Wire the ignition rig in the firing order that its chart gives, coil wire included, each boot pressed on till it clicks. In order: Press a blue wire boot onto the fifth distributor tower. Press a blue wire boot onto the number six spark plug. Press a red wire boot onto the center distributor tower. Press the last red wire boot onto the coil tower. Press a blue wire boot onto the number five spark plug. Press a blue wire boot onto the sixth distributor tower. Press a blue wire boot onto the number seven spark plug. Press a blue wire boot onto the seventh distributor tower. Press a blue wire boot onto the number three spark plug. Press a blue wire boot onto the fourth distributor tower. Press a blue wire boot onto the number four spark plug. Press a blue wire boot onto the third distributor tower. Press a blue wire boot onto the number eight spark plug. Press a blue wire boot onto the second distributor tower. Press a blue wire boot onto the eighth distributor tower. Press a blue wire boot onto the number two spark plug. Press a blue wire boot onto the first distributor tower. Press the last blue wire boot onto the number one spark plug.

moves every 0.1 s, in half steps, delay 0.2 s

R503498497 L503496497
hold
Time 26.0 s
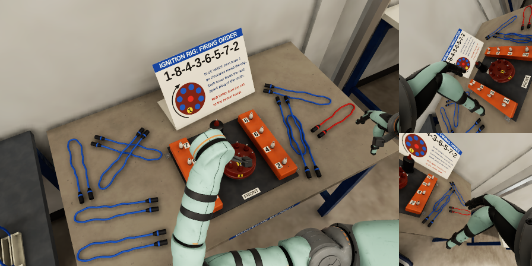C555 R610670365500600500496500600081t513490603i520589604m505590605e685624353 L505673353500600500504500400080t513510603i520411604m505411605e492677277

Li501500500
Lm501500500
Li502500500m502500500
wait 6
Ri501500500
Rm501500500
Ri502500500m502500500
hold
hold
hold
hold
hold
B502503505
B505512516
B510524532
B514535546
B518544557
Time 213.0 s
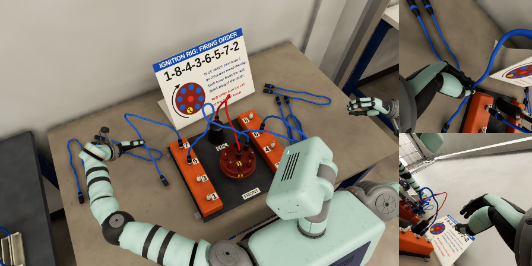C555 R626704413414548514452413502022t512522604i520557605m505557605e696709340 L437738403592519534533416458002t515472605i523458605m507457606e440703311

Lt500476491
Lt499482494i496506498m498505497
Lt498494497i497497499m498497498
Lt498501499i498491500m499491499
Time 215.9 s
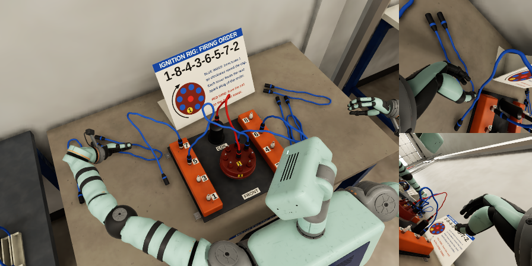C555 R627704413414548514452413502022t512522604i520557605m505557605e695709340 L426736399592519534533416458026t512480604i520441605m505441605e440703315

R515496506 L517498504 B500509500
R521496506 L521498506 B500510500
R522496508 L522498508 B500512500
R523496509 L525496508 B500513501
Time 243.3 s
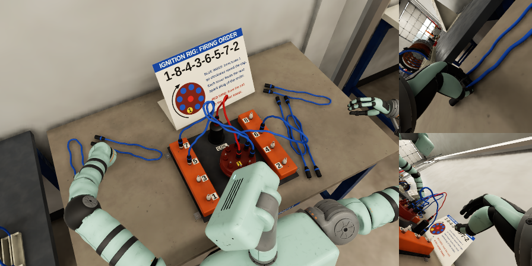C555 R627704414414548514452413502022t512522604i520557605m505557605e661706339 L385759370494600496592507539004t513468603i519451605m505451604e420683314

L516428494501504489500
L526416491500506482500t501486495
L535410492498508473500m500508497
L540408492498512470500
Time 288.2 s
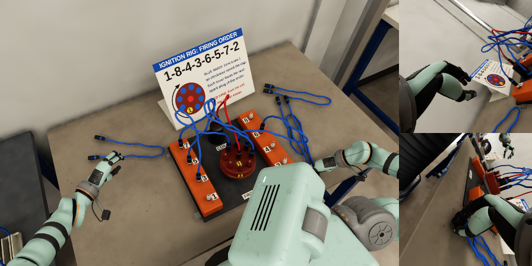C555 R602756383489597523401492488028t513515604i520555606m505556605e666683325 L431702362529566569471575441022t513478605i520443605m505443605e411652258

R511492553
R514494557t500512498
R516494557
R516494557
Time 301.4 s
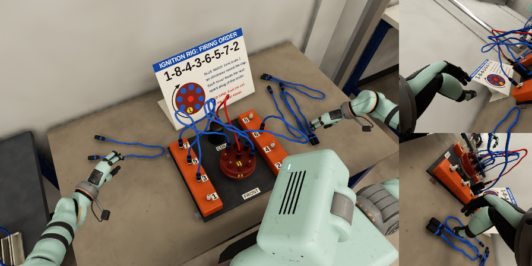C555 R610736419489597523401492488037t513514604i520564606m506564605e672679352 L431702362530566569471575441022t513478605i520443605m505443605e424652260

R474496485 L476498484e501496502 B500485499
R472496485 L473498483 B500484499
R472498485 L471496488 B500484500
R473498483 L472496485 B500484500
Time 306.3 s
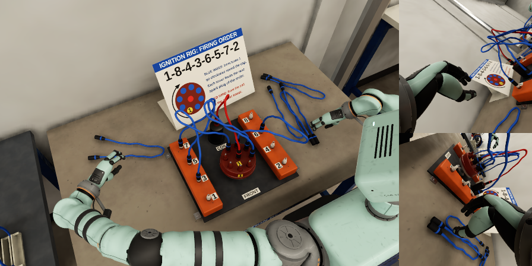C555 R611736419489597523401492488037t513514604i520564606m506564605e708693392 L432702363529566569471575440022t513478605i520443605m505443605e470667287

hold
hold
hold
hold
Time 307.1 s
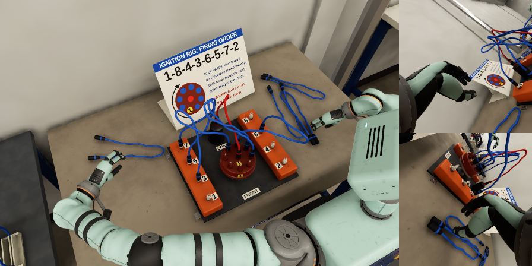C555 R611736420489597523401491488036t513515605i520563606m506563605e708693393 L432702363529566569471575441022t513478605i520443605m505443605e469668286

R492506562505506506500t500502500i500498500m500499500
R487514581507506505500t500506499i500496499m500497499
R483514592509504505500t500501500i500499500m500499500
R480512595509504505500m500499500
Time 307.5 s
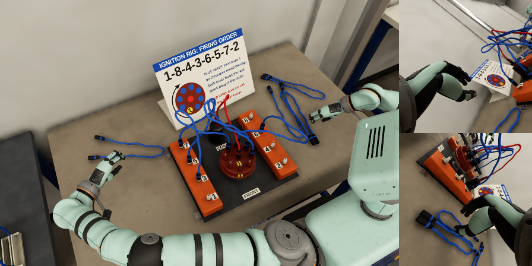C555 R609735430486595527401488492030t513518605i520560605m506561605e704698396 L432702362529566569471575441022t513478605i520443605m505443605e469668286

R479508593510502502500
R476502593511502501500t500499500
R475500594511502501500
R472498594513500500500
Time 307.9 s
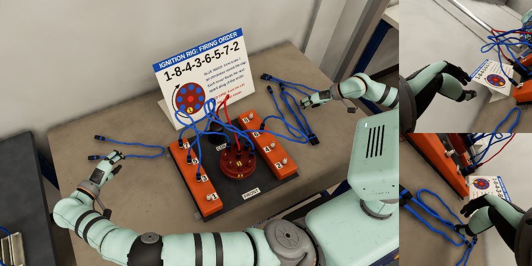C555 R604738452484593532401486492028t513519604i520559605m506560605e694705404 L432702363529566569471575441022t513478605i520443605m505443605e470668286

R469498594513498500500
R468500589512498498500
R469500584512498498500
R471504574512498498500
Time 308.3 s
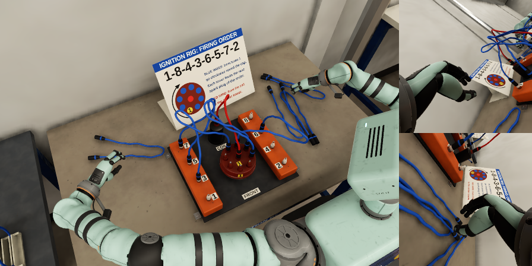C555 R597739473484591539401487490028t513519604i520559605m506560605e678707412 L432702363529566569471575441022t513478605i520443605m505443605e470667286

R475510563512500495500
R479518549512500495500
R484524537509498498500
R492526522506498498500
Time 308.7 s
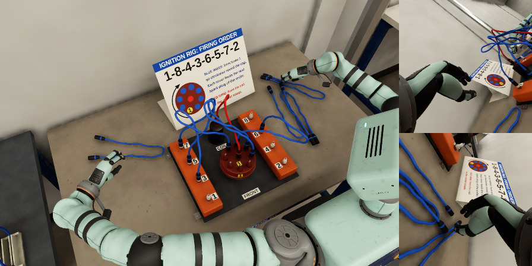C555 R591741489485588545401490488028t513519604i520559605m506560605e663706417 L432702363529566569471575441022t513478605i520443605m505443605e470667286

R498522510
R501514502
hold
hold
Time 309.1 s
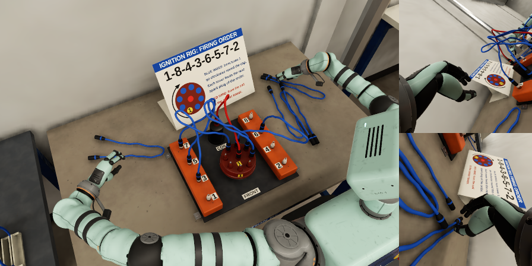C555 R588747493486587547401491486028t513519604i520559605m506560605e657708417 L432702363529566569471575441022t513478605i520443605m505443605e470667286

hold
hold
hold
R504496499
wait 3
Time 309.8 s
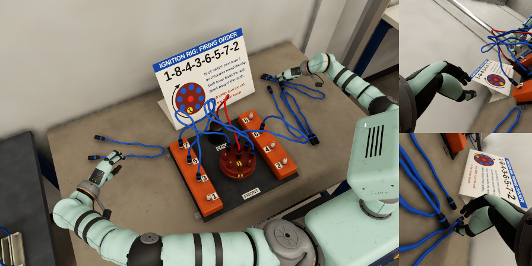C555 R589747493486587548401491487028t513519604i520559605m506560605e658708417 L432702362529566569471575441022t513478605i520443605m505443605e470667286

R503514497
R503532497501502502500
R502540499
R502540499
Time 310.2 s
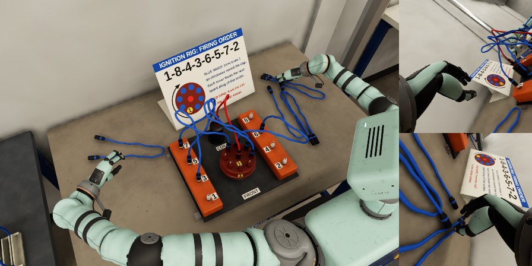C555 R589751493486587548401491487028t513519604i520559605m506560605e657710417 L432702362529566569471575441022t513478605i520443605m505443605e470667286

R503536497
R503524497
R502510496
R502502496
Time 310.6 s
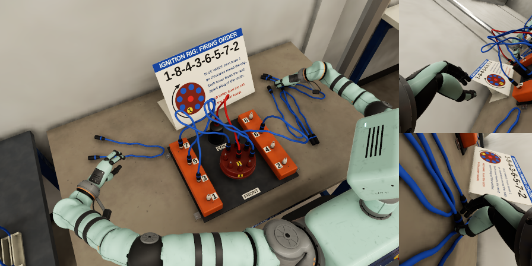C555 R589759494486587548401491487028t513519604i520559605m506560605e655713415 L432702363529566569471575441022t513478605i520443605m505443605e470667286

hold
Rt500503500i500497500m500498500
Rt500505500i500495500m500496500
Ri500494500
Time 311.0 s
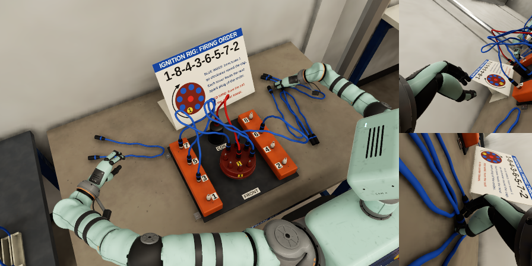C555 R589759493486586548401491487028t512519604i520559606m506559605e655713415 L432702362529566569471575441022t513478605i520443605m505443605e470667286

Rt500504500i500494499m500496500
R504500499t500504500i500493499m500496500
Rm500496500
Rt500504500i500495500m500496500
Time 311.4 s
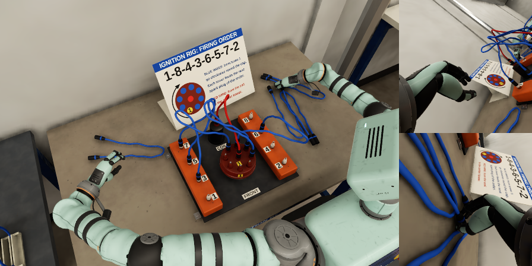C555 R589759493486586548401491487017t512524604i520554605m506554605e655714415 L432702362529566569471575441022t513478605i520443605m505443605e470668286

Rt500499500i500496500m500496500
Ri500495500m500501500
Rt501504499i500498499m500499499
Rt501510498i500498499m499498499
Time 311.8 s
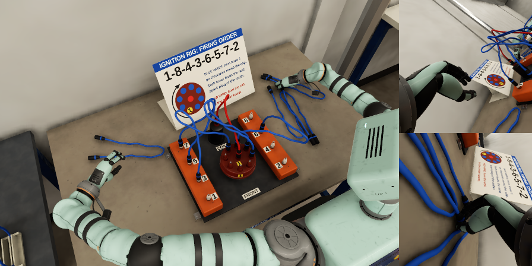C555 R589759493486586548401491487015t512524605i520551606m506552605e655713415 L432702362529566569471575441022t513478605i520443605m505443605e470667286

Rt501514496i499496498m499495498
R504500499t501511497
R505492496i499494498m500494498
R505484493500498500500
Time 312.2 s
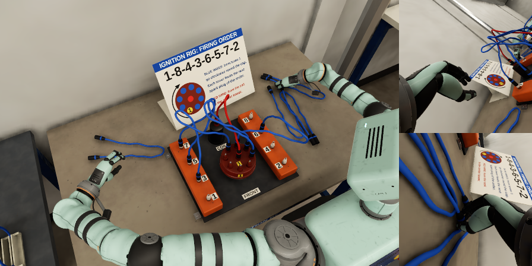C555 R589759493486586548401491487012t513527604i519551605m505552605e655713415 L432702362529566569471575441022t513478605i520443605m505443605e470668286

R504478486500496500500t500506499i500495499m500496499
R508476478500494500500m500497499
R510482468500492500500t500507498i500496499
R510490463500490500500
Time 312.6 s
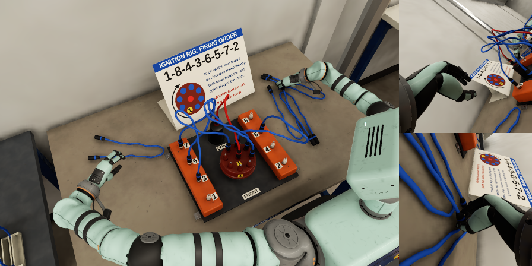C555 R589756491485587548402491485012t512526605i520551606m505551605e659713415 L432702363529566569471575441022t513478605i520443605m505443605e470667286

R509498458500488500500
R509500458498488501500t501510497i499496498m500496498
R511502460498490501500i499495498
R510506463500490500500t501509497
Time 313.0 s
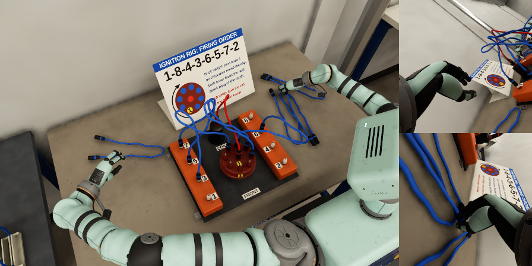C555 R591755482481586547403491477012t512526604i520551605m506551605e667714413 L432702362529566569471575441022t513478605i520443605m505443605e470668286

R508508469500492500500t501508498i499496499m499497499
R506510476498494501500t501507498
R506510485498496501500
R503506495t500506498i500497499m500498499
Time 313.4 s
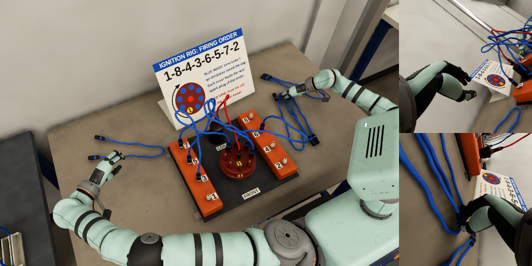C555 R592757476478586545405491471012t513527604i520551605m505551605e672716411 L432702362529566569471575441022t513478605i520443605m505443605e470668286

R503502497t500502500i500499500m500499500
Rt500499500i500501500m500501500
Rt500499500i500501500m500501500
Rt500498500i500502500m500502500
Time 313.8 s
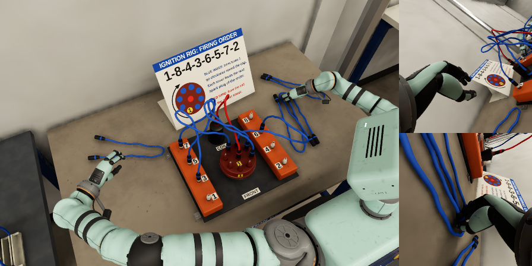C555 R593759475478586545405491471014t513525605i520551606m505552605e672716410 L432702363529566569471575441022t513478605i520443605m505443605e470668286

Rt500498500i500503500m500503500
Rt500495500i500507500m500506500
hold
hold
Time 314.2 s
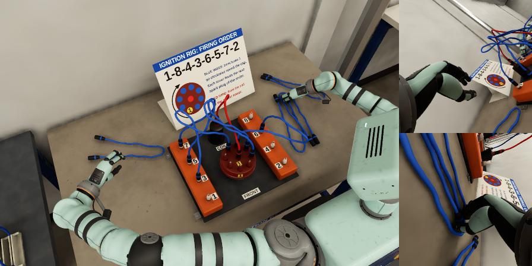C555 R593758475478587545405491471020t512523605i520555606m505555605e672716410 L432702362529566569471575441022t513478605i520443605m505443605e470668286

hold
R502494499
R502482499
R502468499
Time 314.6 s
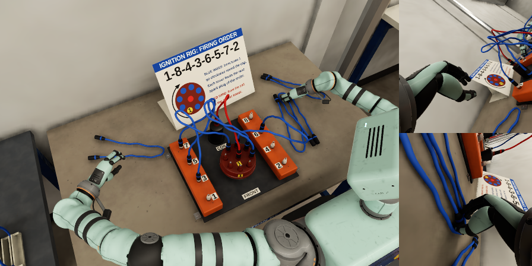C555 R593758475478587545405491471026t512520604i520559606m505559605e672716410 L432702362529566569471575441022t513478605i520443605m505443605e470668286

R503450497
R503436497
R502434499
R502442499
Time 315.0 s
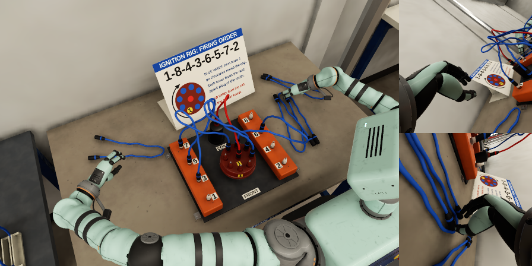C555 R593748475478586545405491471027t512520605i520559606m505559605e674711412 L432702363529566569471575441022t513478605i520443605m505443605e470668286

R502464499
hold
hold
hold
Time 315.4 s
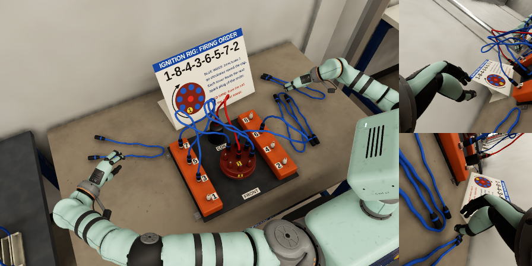C555 R592741475478587545405491471027t512520605i520559606m505559605e675708413 L432702362529566569471575441022t513478605i520443605m505443605e470668286

R511488485496502498500t500502500i500498500
R518480469491504495500t501507499i500496499m500498500
R527482451485506494500t500502500i500499500m501500500
R535488436482506494500t500505499i500498500m500498500
R542492423478506492500t500498500i500500501
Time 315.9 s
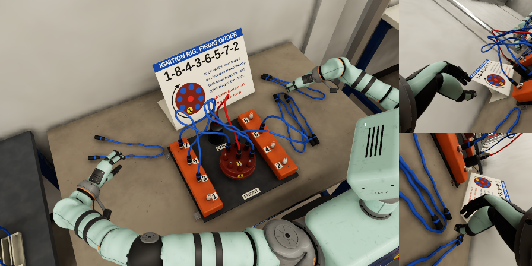C555 R595739470481589541404492473022t513523604i520557605m505558605e680705411 L432702363529566569471575441022t513478605i520443605m505443605e470668286

R544494416473506489500i500499500
R540494414471504488500
R535492414471502488500
R528492419471500488500
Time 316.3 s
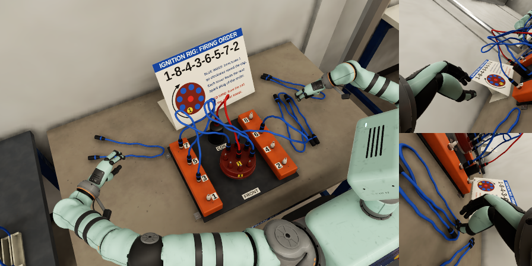C555 R604738453489596526402495479021t513523604i520556606m505557605e692700406 L432702362529566569471575441022t513478605i520443605m505443605e470668286

R521494428473496489500e515492493
R514502439477494491500
R509508451479494494500
R504516468486496496500
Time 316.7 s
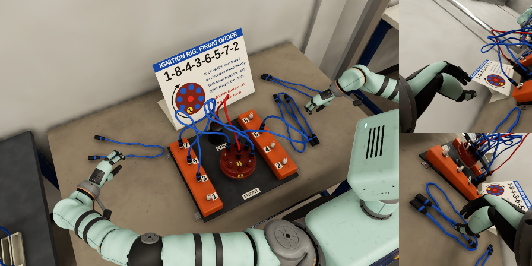C555 R609737436498600508402499479022t513522604i520556605m505557605e696697404 L432702362529566569471575441022t513478605i520443605m505443605e469668286

R503522482493498498500
R502514493
hold
hold
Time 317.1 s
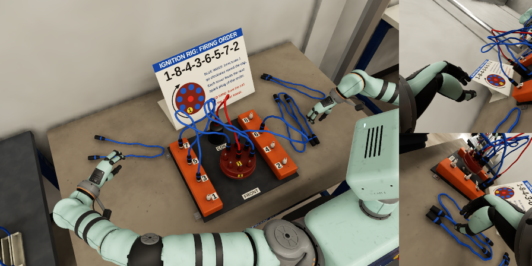C555 R610741430500600499403500477022t513522604i520556605m505557605e696698404 L432702362529566569471575441022t513478605i520443605m505443605e470668286

hold
R504516499
R507536499500502500500
R508548501498504501500
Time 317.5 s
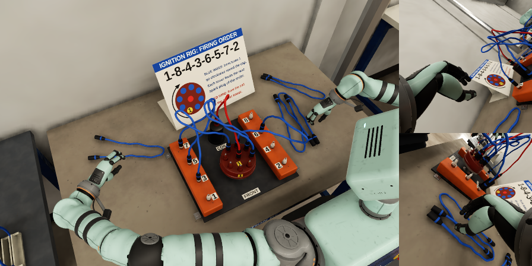C555 R610743430500600499403500477022t513522604i520556605m505557605e696699403 L432702362529566569471575441022t513478605i520443605m505443605e470668286

R508554501498504501500
R507550499
R503540497500502500500
R502532496
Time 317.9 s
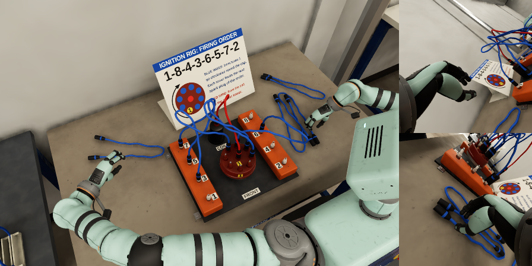C555 R612754430500600498402500479022t513522604i520556605m505557605e697704402 L432702363529566569471575441022t513478605i520443605m505443605e470668286

R502522499
R502510499
hold
Rm500500501
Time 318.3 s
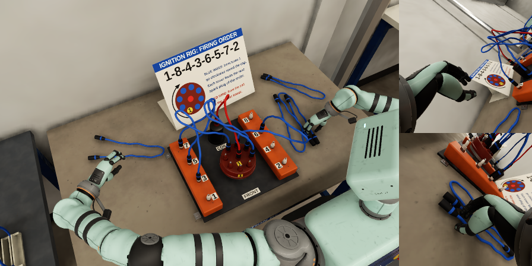C555 R611759430500600498402499480022t513522604i520556605m505556605e696707401 L432702362529566569471575441022t513478605i520443605m505443605e470668286

Rt500502501i500498500m500498501
Rt500502500m500499500
Rt500507499i500496499m500497499
Rt500501500i500499500m500498500
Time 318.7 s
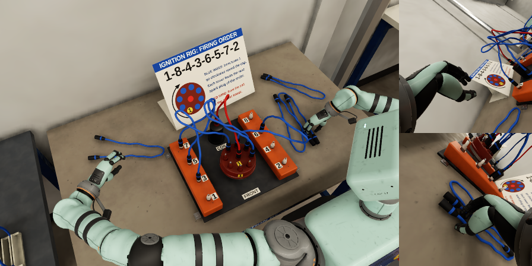C555 R611759430499600498402499480020t513523605i520555605m505556605e696707401 L432702362529566569471575441022t513478605i520443605m505443605e469668286

Rt500502500i500498500m500498500
Rt500503500i500496500m500496500
Rt500504500m500495500
Rt500504500i500495500
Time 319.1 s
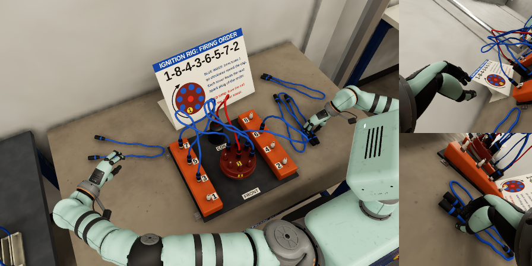C555 R611759430499600498402499480015t513526604i520552605m505555605e696707401 L432702362529566569471575441022t513478605i520443605m505443605e469668286

Rt500503500i500496500m500495499
Rt500504500i500496500m500494499
Ri500495500
Rt500505500i500495500m500495500
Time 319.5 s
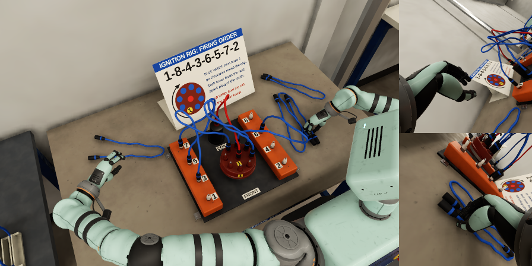C555 R611759430499600498402499480007t513530605i520547605m505551605e696707401 L432702362529566569471575441022t513478605i520443605m505443605e469668286

Rt499500500i500494499m500495500
Ri499499500m500495500
Rt499501499i499500499m500494499
Rm500494499
